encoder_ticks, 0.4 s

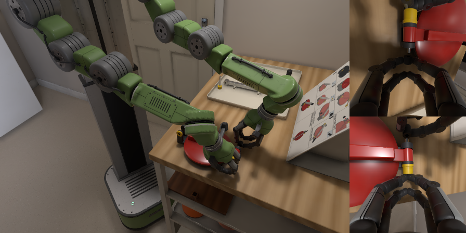R joints -27 38 29 14 43 -77 10, 616 165 31, 10 41 -90, 82 47 31, 0, tips 18 -5 146, 18 4 147, -18 4 146, -18 -6 146. L joints 14 34 37 12 55 -130 66, 551 281 39, -32 -21 -93, -79 -49 38, 14, tips 18 15 146, 18 -15 147, -18 -7 147, -18 5 147. Torso joints 801. Base. Camera 968 -202 671, -69 35 -64, 50 86 -7
1741,2480,2383,2206,2532,1169,2161,0,18,-5,146,18,4,147,-18,4,146,-18,-6,146,2205,2436,2470,2181,2670,565,2797,14,18,15,146,18,-15,147,-18,-7,147,-18,5,147,801,0,0,2048

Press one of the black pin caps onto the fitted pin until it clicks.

1741,2480,2382,2206,2532,1169,2160,0,18,14,135,18,-24,129,-18,-24,129,-18,21,129,2191,2439,2465,2182,2666,576,2803,0,18,11,145,18,-9,145,-18,0,144,-18,-2,143,801,0,0,2048
